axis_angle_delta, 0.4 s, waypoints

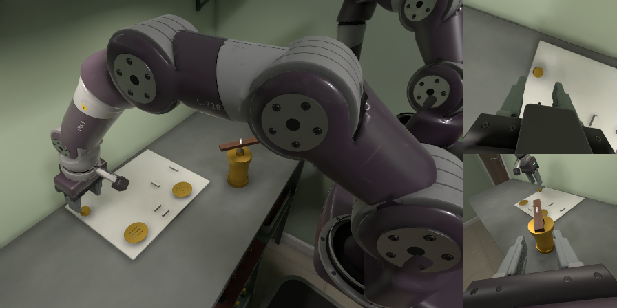R 370 -106 163, 45 81 -38, 87 -49 -1, 46. L 622 341 82, 33 9 -94, 26 -97 0, 48. Base. Camera 111 437 575, 46 -61 -65, -78 -63 4

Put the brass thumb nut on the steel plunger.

right position: 2.4 4.3 -1.0
left position: 2.0 0.9 -5.4; rotation: 0.46 -0.88 -0.07 0.4
base: 0.0 0.0 0.0
